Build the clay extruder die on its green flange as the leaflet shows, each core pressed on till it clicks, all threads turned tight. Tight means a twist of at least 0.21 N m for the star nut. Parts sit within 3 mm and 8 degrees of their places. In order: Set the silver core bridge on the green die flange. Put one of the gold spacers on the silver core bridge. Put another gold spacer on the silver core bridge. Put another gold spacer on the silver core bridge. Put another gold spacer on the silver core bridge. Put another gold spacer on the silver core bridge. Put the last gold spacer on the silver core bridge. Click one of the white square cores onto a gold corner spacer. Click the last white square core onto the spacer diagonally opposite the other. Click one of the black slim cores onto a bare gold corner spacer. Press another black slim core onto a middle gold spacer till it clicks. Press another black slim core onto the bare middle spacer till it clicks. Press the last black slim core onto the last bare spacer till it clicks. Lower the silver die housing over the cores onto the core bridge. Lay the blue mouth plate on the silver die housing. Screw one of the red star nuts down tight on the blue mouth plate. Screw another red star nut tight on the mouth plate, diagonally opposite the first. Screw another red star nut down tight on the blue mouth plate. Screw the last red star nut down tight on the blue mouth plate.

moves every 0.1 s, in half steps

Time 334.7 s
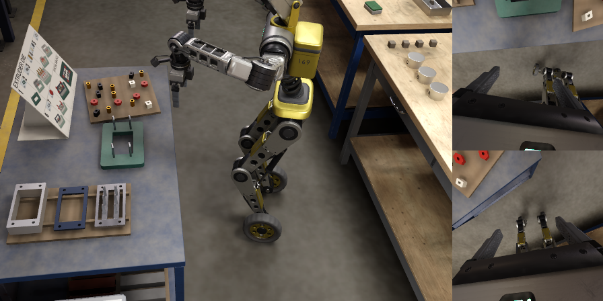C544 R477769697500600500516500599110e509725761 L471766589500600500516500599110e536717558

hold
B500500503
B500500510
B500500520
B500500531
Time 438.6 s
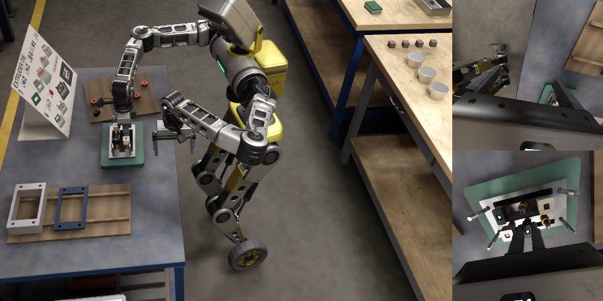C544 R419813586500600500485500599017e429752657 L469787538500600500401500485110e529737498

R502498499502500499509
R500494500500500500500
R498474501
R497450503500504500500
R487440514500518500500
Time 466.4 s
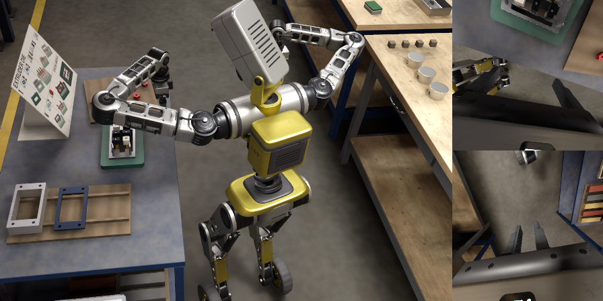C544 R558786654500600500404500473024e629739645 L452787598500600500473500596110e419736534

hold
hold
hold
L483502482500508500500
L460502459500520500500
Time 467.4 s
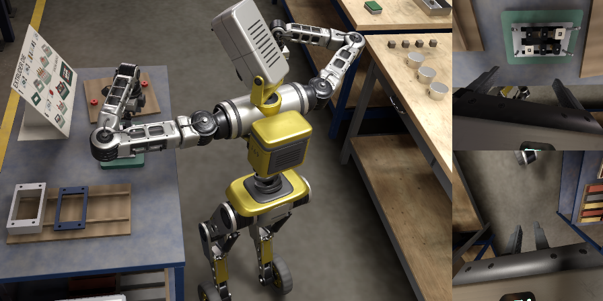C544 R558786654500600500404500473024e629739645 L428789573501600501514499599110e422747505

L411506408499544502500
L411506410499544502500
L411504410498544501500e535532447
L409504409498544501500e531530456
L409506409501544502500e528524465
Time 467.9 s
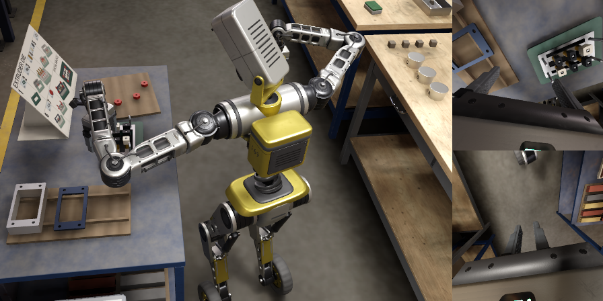C544 R558786654500600500404500473024e629739645 L406790552501600500548499588110e432756488

L409506409501544502500e523506471
L409504411498544501500
L409504411499544502500
L409506409499544502500
L409506409499544502500
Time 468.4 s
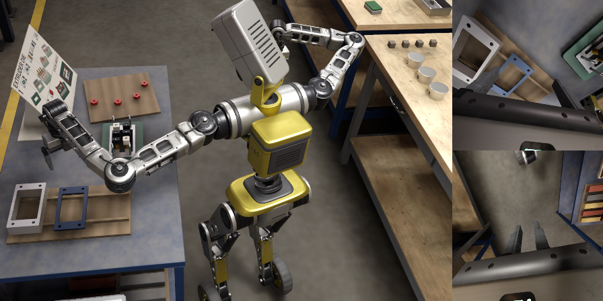C544 R558786654500600500404500473024e629739645 L382791527501600501579499562110e435756483

L407504411499544502500
L407504411499544502500
L410506415499542502500
L422508428501536502500
L436512441499530502500
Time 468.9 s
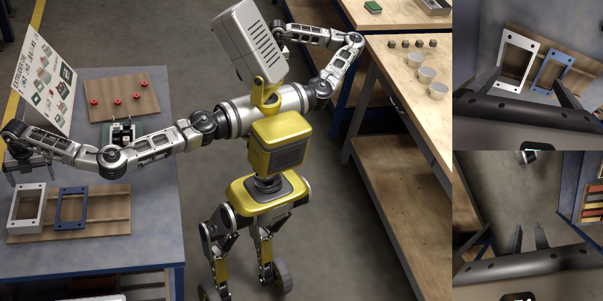C544 R558786654500600500404500473024e629739645 L358793503501600501597499525110e429751491

L450522454499524502500
L465544470499516502500
L479556485499510502500
L488548495
L496530499
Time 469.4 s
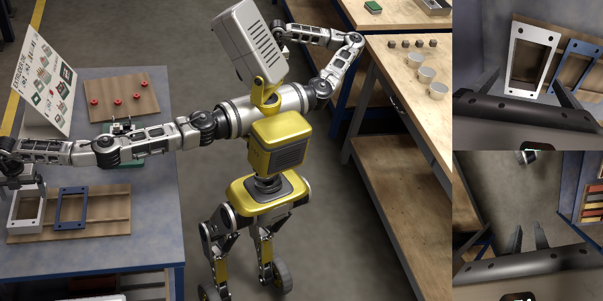C544 R558786654500600500404500473024e629739645 L352804497500600500599500514110e424750501

L497514503
hold
L499500502
hold
hold
L502520499
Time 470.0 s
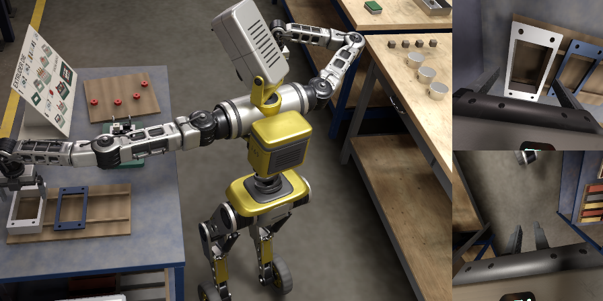C544 R558786654500600500404500473024e629739645 L352806497500600500599500515110e424750501

L502542499
L502554499
L500550500
L500538500
L499526498
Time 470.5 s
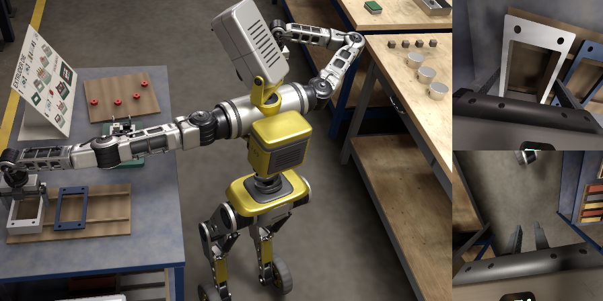C544 R558786654500600500404500473024e629739645 L352817497500600500599500515110e423752502

L499514498
L500504500
hold
hold
L500500500500498500460
L500500500500498500460
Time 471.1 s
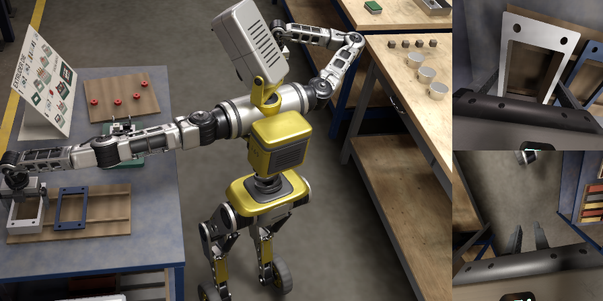C544 R558786654500600500404500473024e629739645 L352819497500600500599500515108e423752503

L500500500500500500460
L500500500500500500490
L500496500500500500490
L500474500500500500490
L501446502
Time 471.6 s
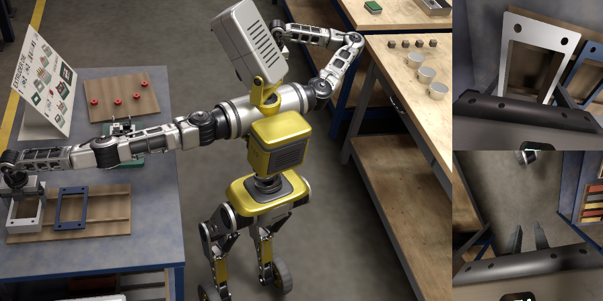C544 R558786654500600500404501473024e629739645 L352818497500600500599500515098e423752502

L503416503
L507398509
L521416530
Re500498500 L537448552e526510451
L554474574e530516450
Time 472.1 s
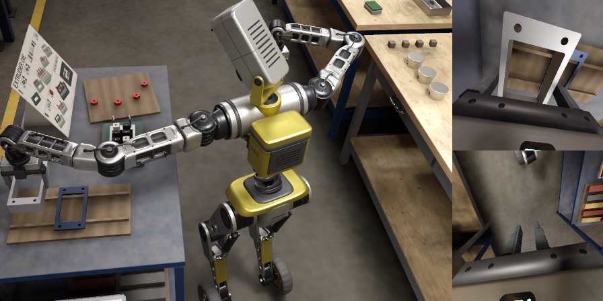C544 R558786654500600500404501473024e629739645 L357798504500600500599500516098e427751494

L565488592e528516459
L572494603e521514471
L575496606e510508485
L575496606
L575496606
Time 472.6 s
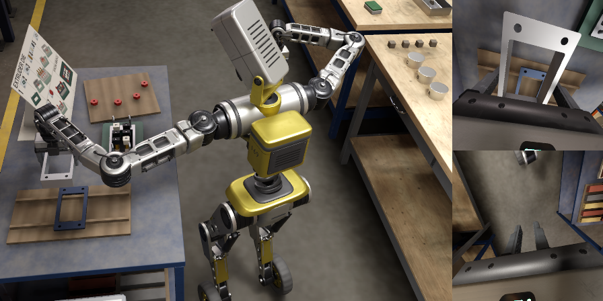C544 R558786654500600500404501473024e629739645 L376797531499600500599501516098e432754487

L575496606
L575496608
L575494608
L575494606
L575496606
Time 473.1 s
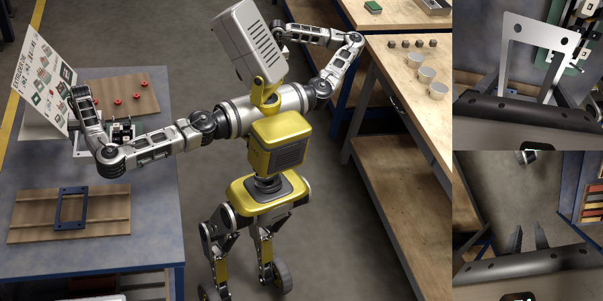C544 R558786654500600500404501473024e629739645 L393797555499600500599501516098e428751493

L575496606
L574496602
L567496594500500500500
L554500576
L541506559e486488547
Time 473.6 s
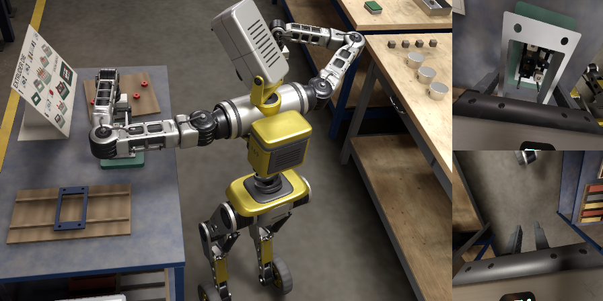C544 R558786654500600500404500473024e629739645 L412798582499600500599501516098e421748509

L526510534e493490529
L512510515
L505506503
L502500501
hold
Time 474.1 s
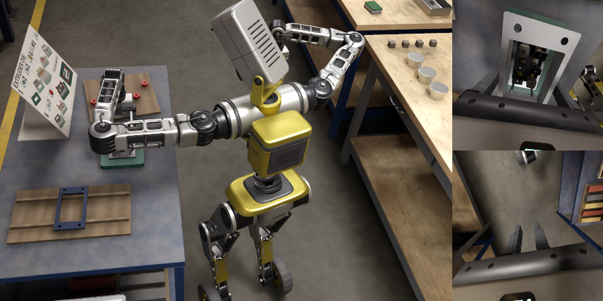C544 R558786654500600500404500473024e629739645 L414801585500600500599500516098e420747513

hold
hold
L500506500
L500516500499500498500
L500520500
L501514502
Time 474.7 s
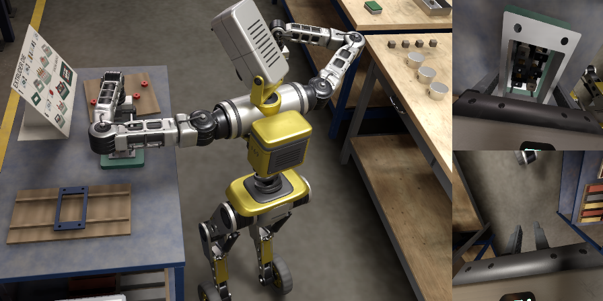C544 R558786654500600500404500473024e629739645 L414805585501600500599500516098e420748513

L502506499
hold
hold
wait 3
L500492500
hold
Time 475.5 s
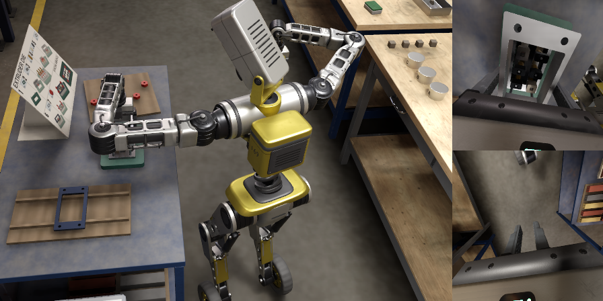C544 R558786654500600500404500473024e629739645 L414806585500600500599500516098e420748513

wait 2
L502496501
L502498501
L502504499
L500506500
L500502500
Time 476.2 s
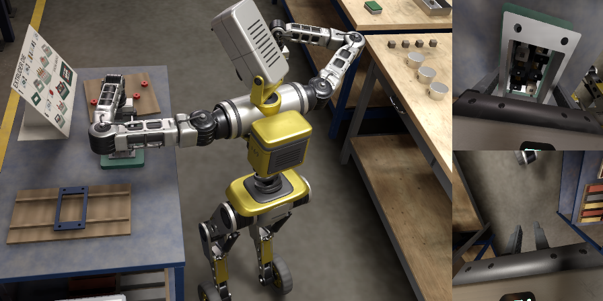C544 R558786654500600500404500473024e629739645 L414807585500600500599500516098e420748513

hold
hold
L502512499
L502530499
L500538500
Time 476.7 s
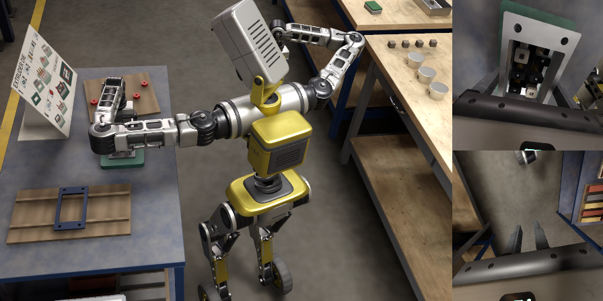C544 R558786654500600500404500473024e629739645 L415811585500600500599500516098e420749514

L500534500
L500524500
L502514499
hold
L502500499
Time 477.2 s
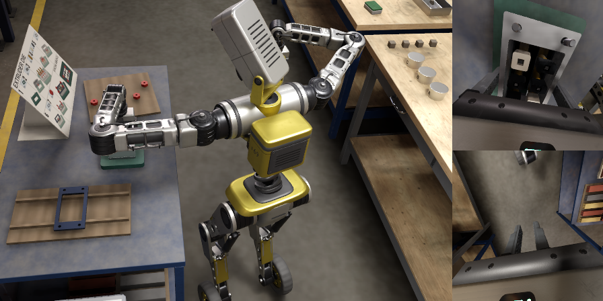C544 R558786654500600500404500473024e629739645 L414818585500600500599500516098e419750514

hold
hold
L500496500500500500500
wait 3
L500500500500500500512
hold
hold
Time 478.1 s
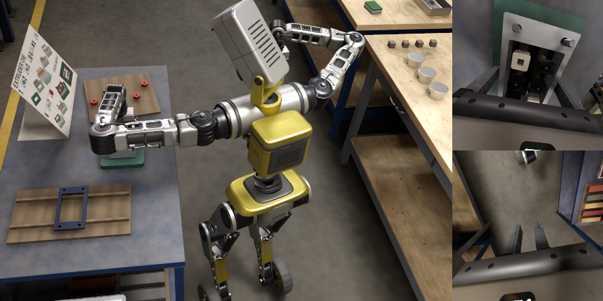C544 R558786654500600500404500473024e629739645 L414818585500600500599500516110e419750514

hold
L502492499
L502470499
L499444496
L497424488
L490426472
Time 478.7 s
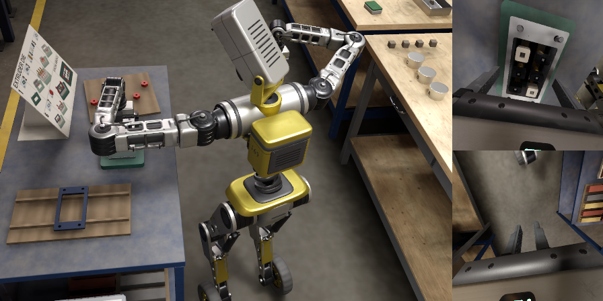C544 R558786654500600500404500473024e629739645 L414807584500600500599500516110e420749512

L480450443
L470478413
L462494392
L459498383
L459500381
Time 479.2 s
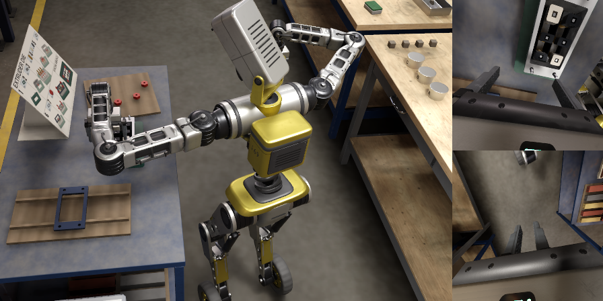C544 R558786654500600500404500473024e629739645 L406800561500600501599500516110e428751492

L459502381e553518429
L459502383498502501500e555522435
L459500383e552518446
L459500381e549512453
L459500383e542508464
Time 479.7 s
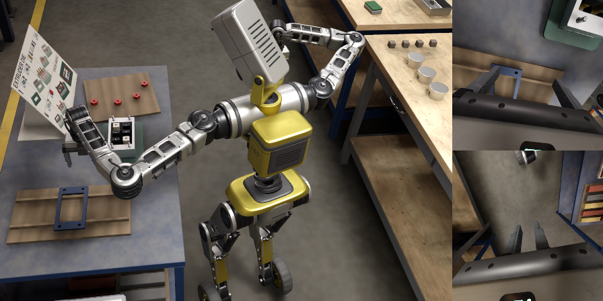C544 R558786654500600500404500473024e629739645 L395800529500600500599500515110e442755476

L460500384e536508472
L465504394
L469512411
L478520435
L489526466
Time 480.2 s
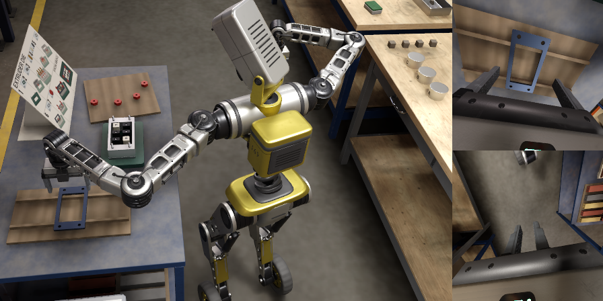C544 R558786654500600500404500473024e629739645 L386803504500600500599500515110e449756470

L494524487
L498514499
hold
L501502502
hold
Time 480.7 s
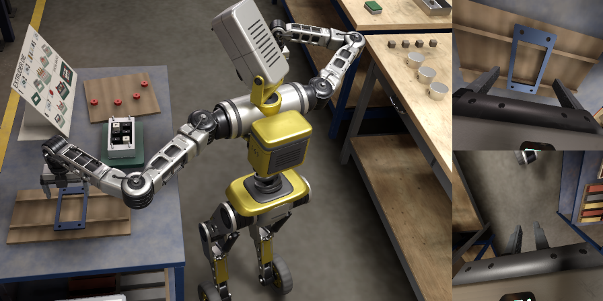C544 R558786654500600500404500473024e629739645 L386806502500600500599500515110e450756470

hold
hold
L499524498
L499550498
L499562498
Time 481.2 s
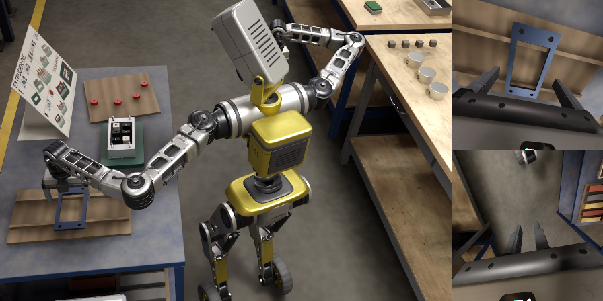C544 R558786654500600500404500473024e629739645 L386813502500600500599500515110e450757470

L500562500e499514502
L500550500
L500532500500502500500
L502514499
L500504500500500500500
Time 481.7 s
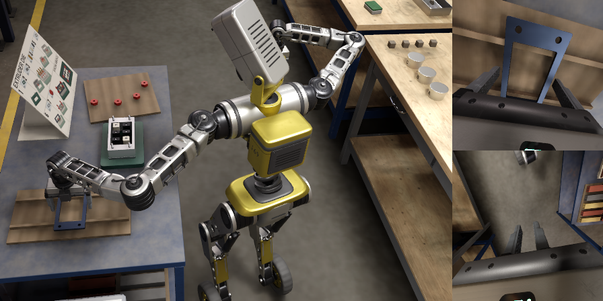C544 R558786654500600500404500473024e629739645 L386822502500600500599500514110e450759470

hold
L500500500
L500500500500500500460
L500500500500500500460
L500500500500500500460
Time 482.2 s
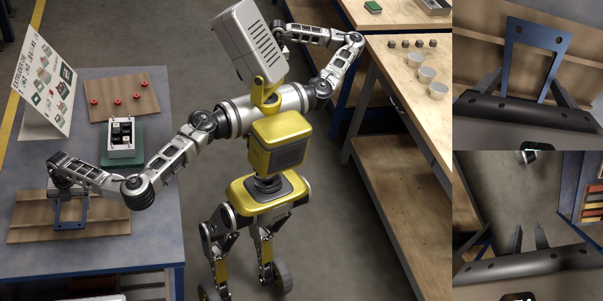C544 R558786654500600500404500473024e629739645 L386822502500600500599500514097e450759470

L500500500500500500490
L500496500500500500490
L500472500500500500490
L501442502
L502412506
L506398513e498492501
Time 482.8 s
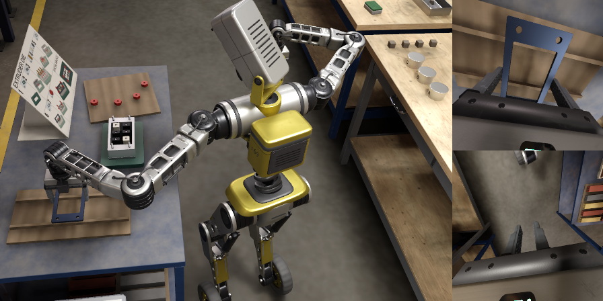C544 R558786654500600500404500473024e629739645 L386812502500600500599500514098e450757470

L514420542
L524454572
L534480601
L541492617
L543496625
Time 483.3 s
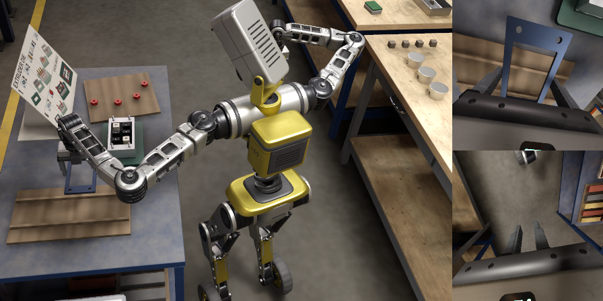C544 R558786654500600501404500473024e629739645 L393801523500600499599500515098e445755474

L543498625e450494545
L543498625e446496554
L543496625
L543494625
L545496625502500499500
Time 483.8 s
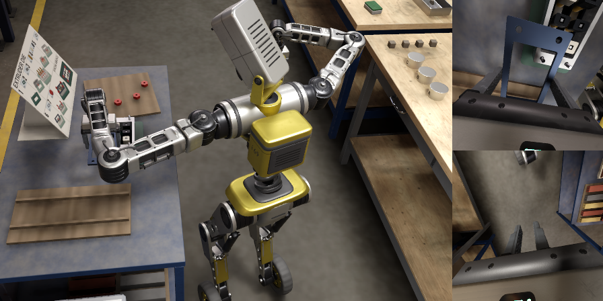C544 R558786654500600501404500473024e629738645 L404801556500600499599500515098e430752489

L542496621
L539498612
L532502593
L523506570
L513510540
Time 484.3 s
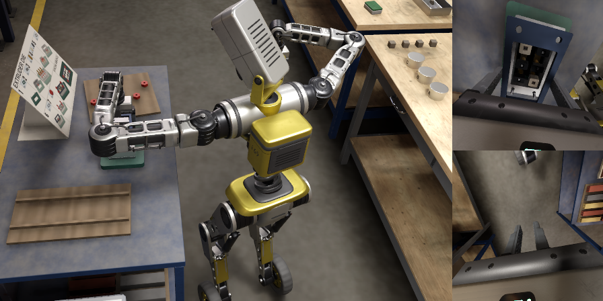C544 R558786654500600500404500473024e629739645 L414802584500600500599500515098e420748511

L505512517
L501508504
hold
L500496500
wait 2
L500508500
L500518500
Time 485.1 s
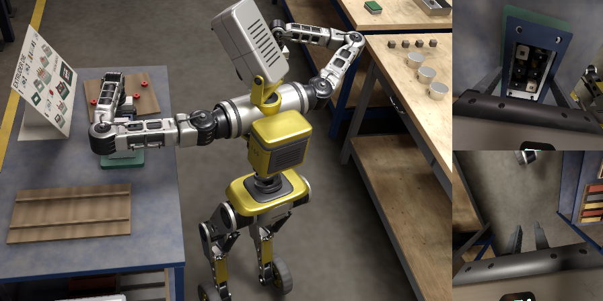C544 R558786654500600500404500473024e629738645 L414805585500600500599500515098e420748513

L500520500
L501516502
hold
L500500500
hold
hold
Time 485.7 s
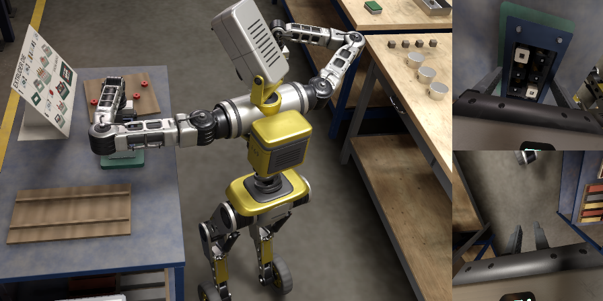C544 R558786654500600500404500473024e629739645 L414809585500600500599500515098e420749513

hold
hold
L502500499
L502506499
L500510500
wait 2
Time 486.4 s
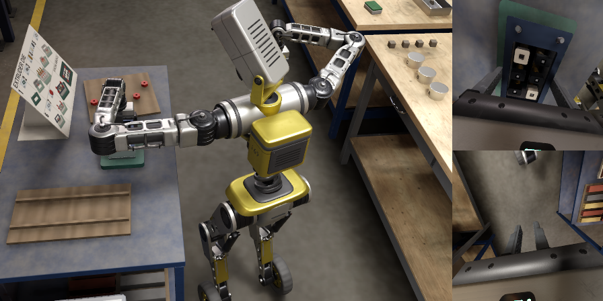C544 R558786654500600500404500473024e629738645 L414811585500600500599500515098e420749513

hold
L500502500501500502512
hold
hold
hold
L502488499
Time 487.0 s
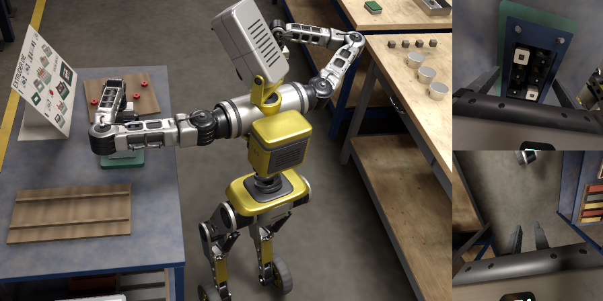C544 R558786654500600500404500473024e629739645 L414811585499600500599501515110e420749513

L502466499
L511446503
L532438510
L560440521
L588450532
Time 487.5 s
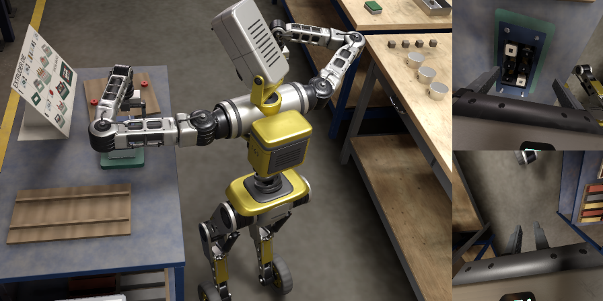C544 R558786654500600500404500473024e629739645 L421798587499600501599501515110e419747515

L603460536e493478556
L605464535e494472560
L591468531
L575474525
L555480520
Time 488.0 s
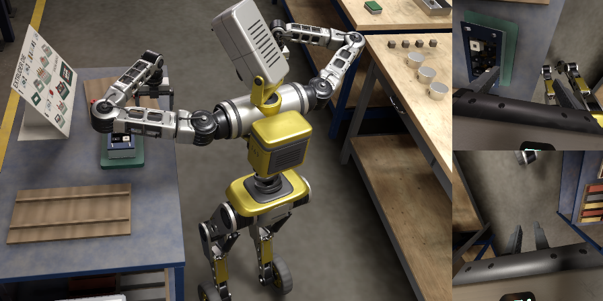C544 R558786654500600500404500473024e629739645 L446789596499600500599501515110e418742530

L539488512
L523492508
hold
L502498501
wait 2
B500500501
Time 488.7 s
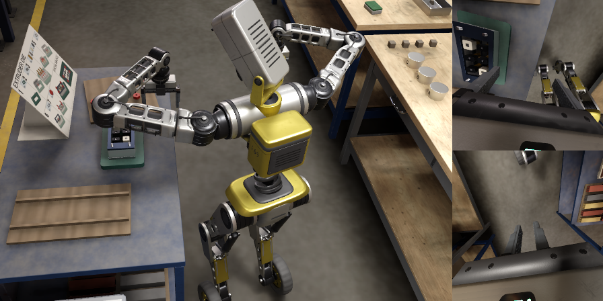C544 R558786654500600500404500473024e629739645 L452787598499600500599501515110e418740534

B500500505
B500500512
B500500518
B500500524
B500500530
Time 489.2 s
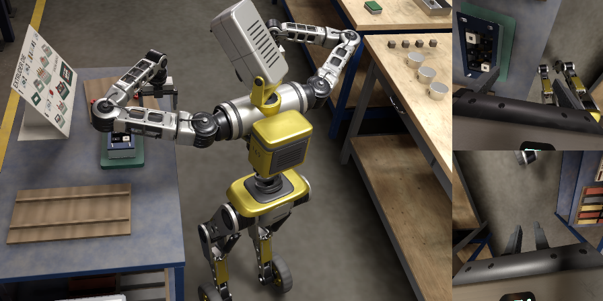C544 R553786654500600500405500468024e624739649 L449787593499600500598501520110e419740528

R498500501 B500500536
B500500541
L499500498500498500500 B500500547
B500500552
B500500557
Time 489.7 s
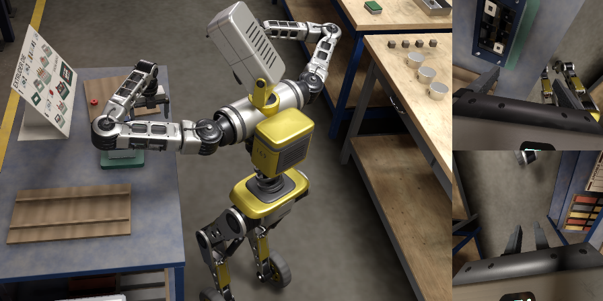C544 R535786654500600500412500453024e606739660 L443787576499600500593501536110e423740507

B500500561
B500500566
B500500570
R499500498 B500500573
B500500576
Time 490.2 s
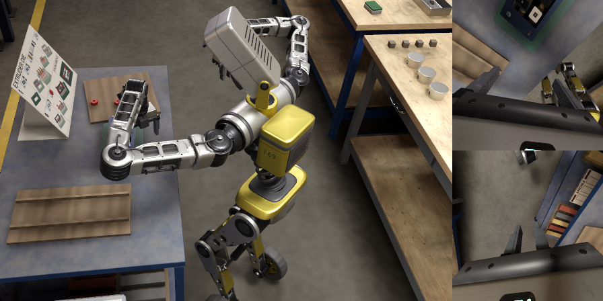C544 R509786647500600500426500433024e576739672 L439787550499600500582501558110e437740478

L499500498 B500500579
B500500582
B500500584
B500500585
B500500586
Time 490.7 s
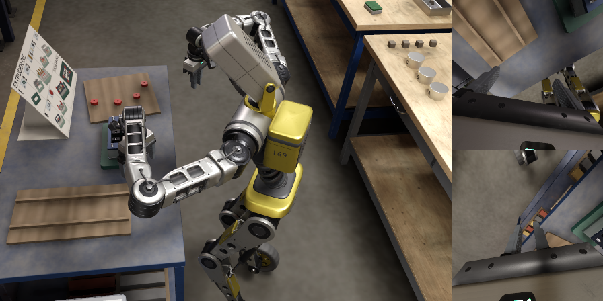C544 R480786631500600500450500414024e537739675 L443787517499600500560501580110e463740448

B500500586
B500500587
B500500587
B500500586
B500500585
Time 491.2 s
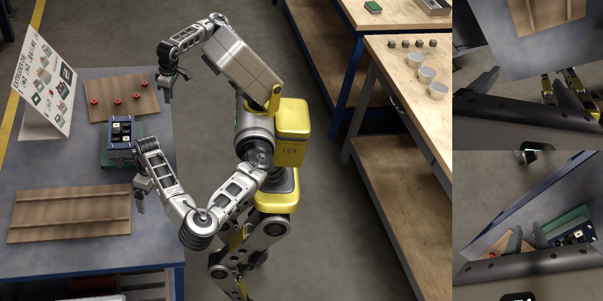C544 R456786605500600500480500402024e496739665 L457787485499600500532501595110e498740426

B500500583
B500500581
B500500579
B500500576
B500500573
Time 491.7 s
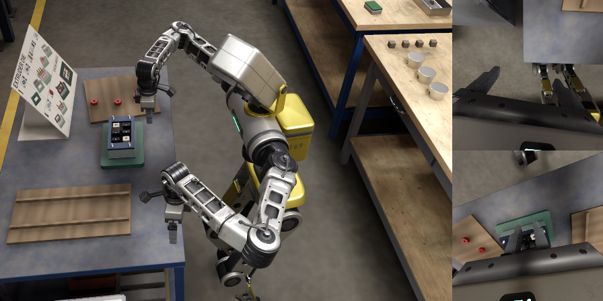C544 R443786576500600500510500400024e463739644 L480787461500600499502501600110e536740417

B500500569
B500500565
B500500560
B500500556
L498500501 B500500551
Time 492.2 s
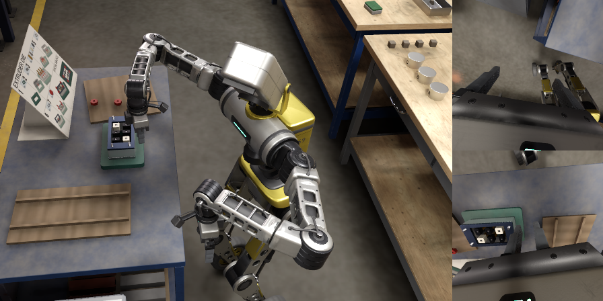C544 R439786550500600500533500406024e443739622 L501787448500600499479501598110e567740418

B500500546
B500500541
B500500535
B500500529
R499500502 B500500523
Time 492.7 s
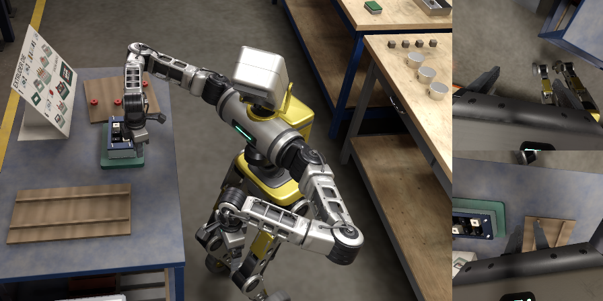C544 R439786535499600500546500411024e433739606 L516787442500600499465501594110e585740422

L499500502 B500500517
B500500511
L498500501
hold
hold
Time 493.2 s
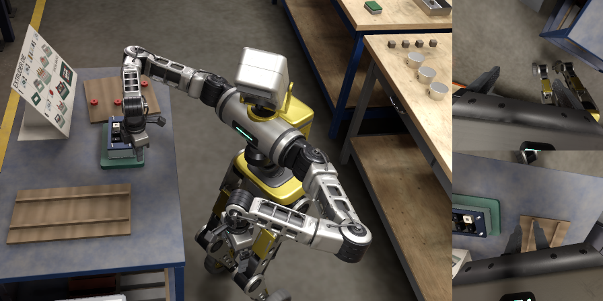C544 R440786531499600500549500413024e431739602 L519787441500600499461501592110e589740423

hold
hold
R492504523500490500518
R482506548500478500500
R472510578500466500500
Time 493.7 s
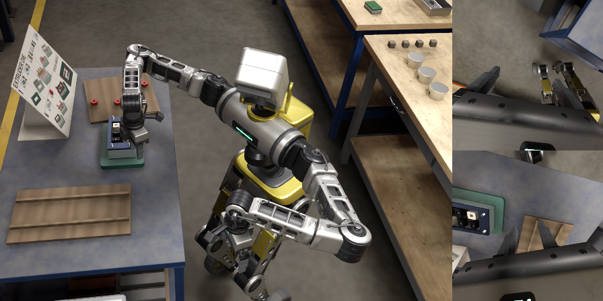C544 R437787538499600500558500419042e432741607 L519787441500600499461501592110e589740423

R465514599500458500500
R462516610500452500500
R460516613500450500500
R459516615502448499500
R459516615502448499500
